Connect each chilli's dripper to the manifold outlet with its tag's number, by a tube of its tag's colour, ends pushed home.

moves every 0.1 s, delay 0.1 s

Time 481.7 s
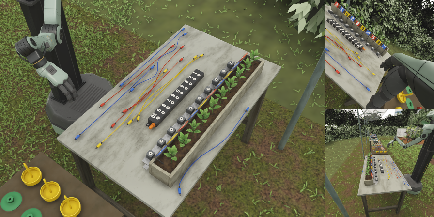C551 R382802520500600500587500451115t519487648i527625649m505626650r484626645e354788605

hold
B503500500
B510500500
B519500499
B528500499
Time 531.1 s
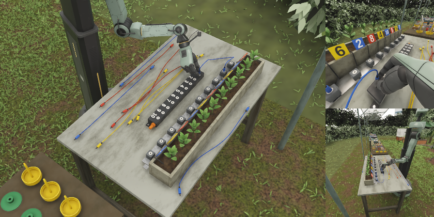C551 R550857607553584491473507404000t523547648i523571651m509554576r487552567e441818661

R501507502t500519493i503477491
hold
R501507501
hold
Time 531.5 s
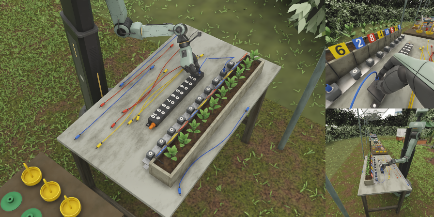C551 R551857607553584491473507404000t522546648i523571651m509554576r487552567e442818661

R500507501
hold
hold
R501503501t501518493i502479492
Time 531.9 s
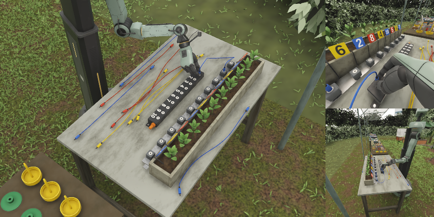C551 R551857607553584491473507404000t522546648i523571651m509554576r487552567e442818661

R501500501t500513495i501484494
R501500501t500505499i500494499
Rt501500500i501500500
Rt501500500i501501500
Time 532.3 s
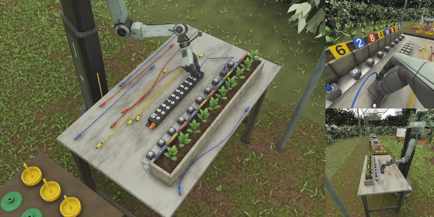C551 R551856607553585491473507404000t521545648i522572651m509554576r487552567e442818661

Rt501499500
Ri501500500
Rt500498500i500501500
hold
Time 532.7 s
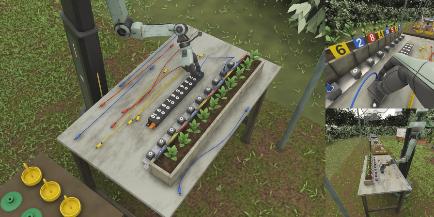C551 R551857607553585491473507404001t522544648i523574651m509554576r487552567e442818661

Ri500501499
hold
R500499500
R501494499498500502500t500499500i499500500m500499503r500499503
R503489499497500503500t499497500i499499500m500498508r500497507
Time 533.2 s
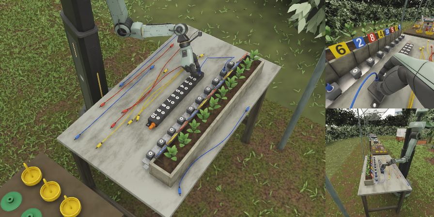C551 R551856607552585490473506404003t522543648i523575650m509554576r487551568e443818661

R504488500497500503500t498497500i499499500m499499510r500497508
R503489500497500503500m499500504r500498507
R502493500m500500503r500500505
Rt499499500m500500503r500500504
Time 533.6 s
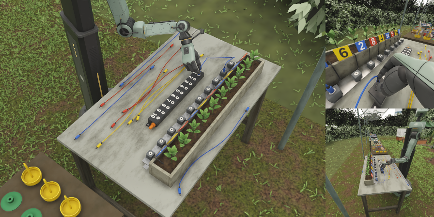C551 R552851607548587487472501404004t520540648i522574650m508552584r487548576e446818660

Ri499500500m500499504
Rt499500500i499499500m500501504r500500502
Rt500503500i500496500
Ri501495500m500501502
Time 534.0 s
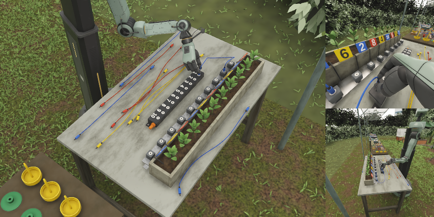C551 R552851607548587487472501404005t520539648i521574650m508552588r487548579e446817660

Rt500503500i501495500
Rt499503500
Rt500503500i500498500
Ri500496499m500500499r500500499
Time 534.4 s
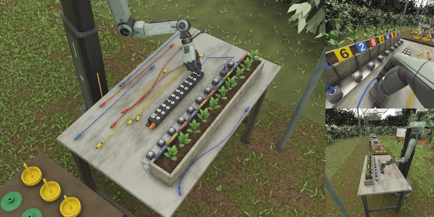C551 R552851607548587487472501404000t519544648i522568650m508553590r487548580e446817660

Rt500499500i500499500m499500500r500499500
Rt500501500i500498500r500499500
Rt501506498i501493498m500500498r500500499
Rt501512497i502488496m501500496r500500496
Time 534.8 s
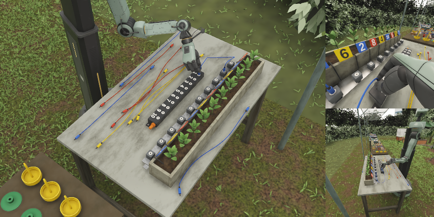C551 R552851607548587487472501404000t520545648i522566650m508553588r487548579e446817660

hold
R500500500t501509498i502491497m500500496r500500496
R499502500t501508498m500500496r500500497
R499504500t501506498i501493498m500500496r500500497
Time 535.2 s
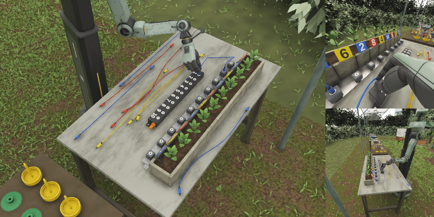C551 R552851607548586487472501404000t520546648i523566650m508553583r487548574e446818661

R499506500t500504499i500495499m500500496r500501497
R499508501t500503499i500496499m500500497
R499510501500500501500t499502499i500497499m500500499r500502499
R499511501m500500502r500501501
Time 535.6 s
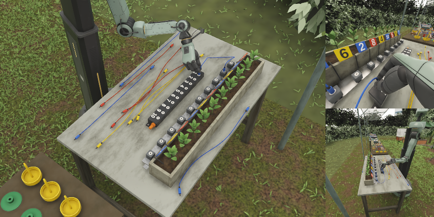C551 R552852607549586486473500404000t521544649i522566650m508553580r487549572e445818661

R499511501t499503500i500498500m500500503r500500502
R498513501t499504499i500498499m500500503r500499503
R498514501t499507499i500496499m500500501r500500501
R498516501t499506498i500497499
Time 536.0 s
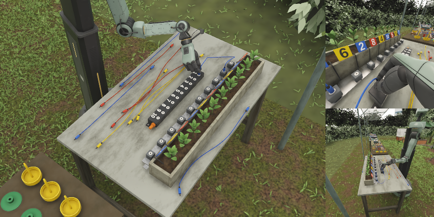C551 R552853607550586486472500404000t520543649i522565650m508553583r487549574e445818661

Rt499505499i500498500
Ri500499500
Rt499504499m500500501r500500501
Rm500500502
R498516501i499500500r500499502
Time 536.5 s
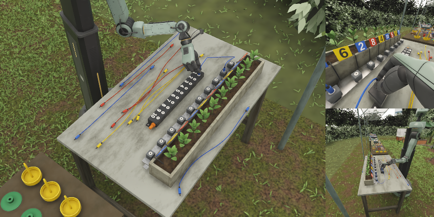C551 R552853607550585486472500404000t521542649i523564650m508553584r487550574e445818661

R496518500t499503499m500500502r500499502
R495520500m500500502r500499502
R497518499r500500502
Rm500500502
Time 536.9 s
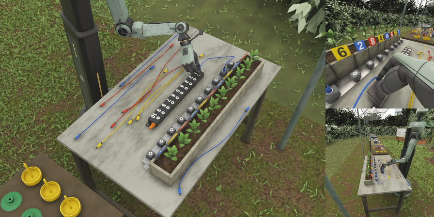C551 R551854606550586486472500404000t522541649i522565650m508553586r487549577e444818661

R500515501t498505499m500500501
R500515502t498506499i500498500m500500499r500500499
R500514502i501496499m500500498r500500498
R501504501m500500498
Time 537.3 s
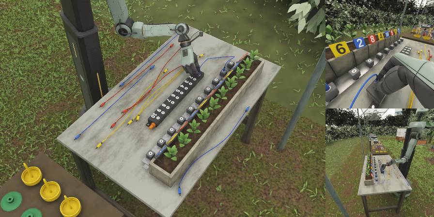C551 R551857607548587487472500404000t520542649i521569651m508553586r487549576e444818661

Rt500504499i501495498
R500503500
Rm500500501r500500501
Ri500495499
hold
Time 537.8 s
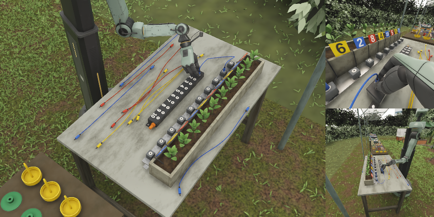C551 R551858607548587487472501404000t520542649i521569651m508553586r487549576e444818661

Ri501495499
Rt500503499i500496499
R499501500t500501500i500499500
R498500501t500499500i500501500
R497498501
R497494501t500499500i500501500
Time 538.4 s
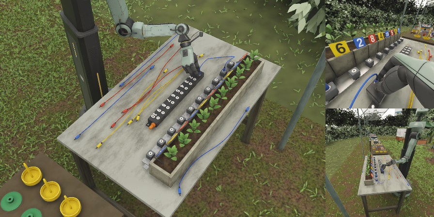C551 R550857607548587487472501404001t520541649i521570651m508553586r487549576e443818661

R498492502i500502500
R498493502t500497500i500504500m500500501r500500501
R498494501t499494499i499506499m500500502r500500502
R498493501t499496499m500500502r500500503
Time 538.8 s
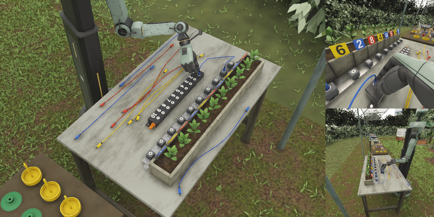C551 R549854607548587487472500404004t520539649i521573651m508553587r487549577e442818661

R498493501i500503499m500500502
R498494501i500501500m500500502
R498496501
hold
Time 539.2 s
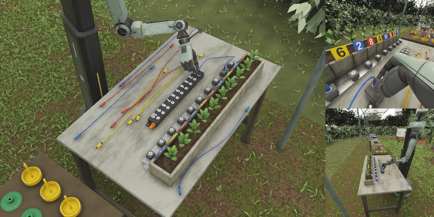C551 R548851608548587487472501404009t519536648i521576650m508553589r487549579e442818661

Ri500499500
hold
R501500500t500501500i500497500
R504500499i500497499
R508500497t501507499i501492498m500500498r500500499
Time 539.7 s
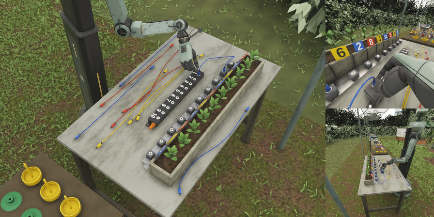C551 R549851608548587487472500404007t519537648i521574650m508553590r487549579e443818661

R510500497t500502500i500499500m499500500r500499500
R509500498t500503499i500497499
R505500499t500498501i500504501m500500501r500500501
Ri500503501
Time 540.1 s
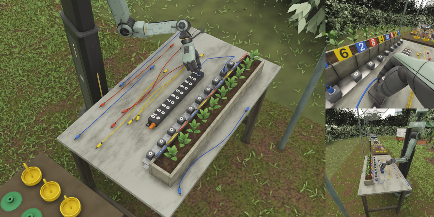C551 R552851607548587487472500404002t520540648i522570649m507553589r487548580e446817661

hold
Rt500501500i499500500
Rt500505500i500495500
Rt500506500i501494500
Rt500503500i501497500
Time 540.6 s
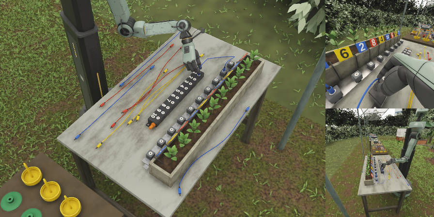C551 R552851607548587487472501404000t520542649i521570651m508553590r487548580e446817661

Rt500506498i501494498m500500499r500500499
Rt500501500i500499500m500499500r500500499
R500501500t500503499i500496499
R499503500t500507498i501492497m500500497r500500497
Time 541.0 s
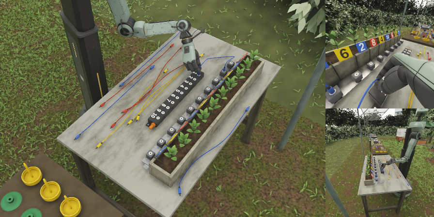C551 R552851607548587487472500404000t520546648i522567650m508552589r487548579e446817661

R499505501t500499500i499500500m500501500r500500501
R499507501i500501500m500500501r500500501
R499509501t500502499i501497499m500500501r500500501
R499509501t500507498i501491497m500500496r500500497
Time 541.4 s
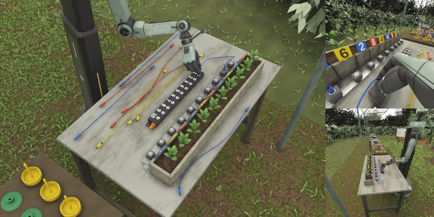C551 R552853607548587487472500404000t520545648i522568650m508552589r487548579e445818661

R499507502t501511497i502488496m500500496
R499509502t501513496i502486495m500500496r500500496
R499511502m500500496r500500497
R499512502r500500497
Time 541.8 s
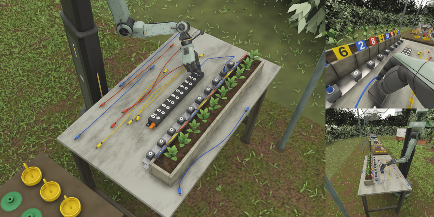C551 R552854607549586486472500404000t521547648i522567650m508553585r487549575e445818661

Rt500511496m500500496r500500497
Ri502487496m500500496r500501497
R499511502
R499510502m500500497r500501497
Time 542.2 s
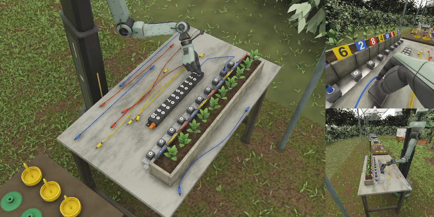C551 R552854607549586486472500404000t521547648i523567650m508553579r487549571e445818661

R500506501m500501497r500501497
R501501501
R501499501t500510497i501488496m500501498r500501498
R500499501t500509497i501489496r500501499
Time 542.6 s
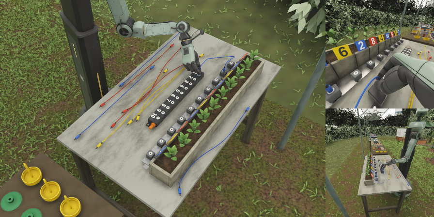C551 R552854607548587486472500404000t520547648i522568650m508554576r487550569e445818661

R500499501t500505498i501493497m500500502r500500502
Rt500498500i500500499m500498509r500499506
Rt500493501i499505500m500499507r500499506
Rt500492501i499506500m500499510r500499507
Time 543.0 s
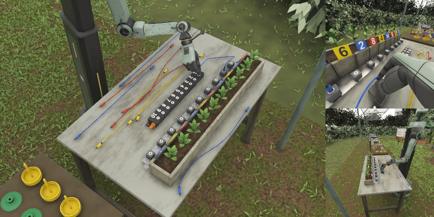C551 R552854607548587487472500404000t520545648i522569650m508553581r487550572e445818661

Rr500499506
Rt500497500m500499504r500499505
Rm500500502
R498499500t500498500i500502500
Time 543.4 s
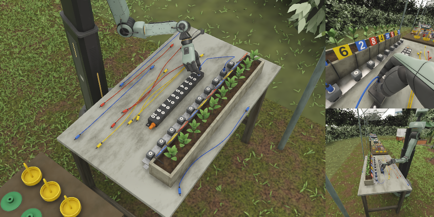C551 R552853607548587487472501404006t520538649i521574650m508552589r487549579e445818661

R491493504
R482485510
R476478519500500501500
R476474525500497503500
